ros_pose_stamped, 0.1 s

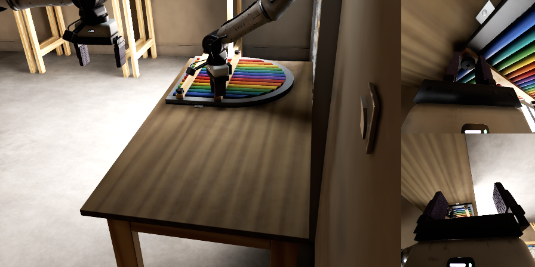R 443 74 298, 0 0 -100, 0 -100 0, 94. L 82 301 59, 0 0 -100, -87 -50 0, 33. Base. Camera 1387 594 669, -83 -23 -50, -24 97 -6
right_pose: {position: {x: 0.4428, y: 0.0735, z: 0.2978}, orientation: {x: 1.000, y: 0.000, z: 0.000, w: 0.000}}
right_gripper: {position: 0.0940}
left_pose: {position: {x: 0.0819, y: 0.3007, z: 0.0594}, orientation: {x: -0.866, y: 0.501, z: 0.000, w: 0.002}}
left_gripper: {position: 0.0333}
base: {forward: 0.0000, left: 0.0000, turn_left: 0.000}

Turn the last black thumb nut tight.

right_pose: {position: {x: 0.4426, y: 0.0737, z: 0.2978}, orientation: {x: 1.000, y: 0.000, z: 0.000, w: 0.000}}
left_pose: {position: {x: 0.0821, y: 0.3008, z: 0.0627}, orientation: {x: -0.954, y: 0.298, z: 0.000, w: 0.002}}
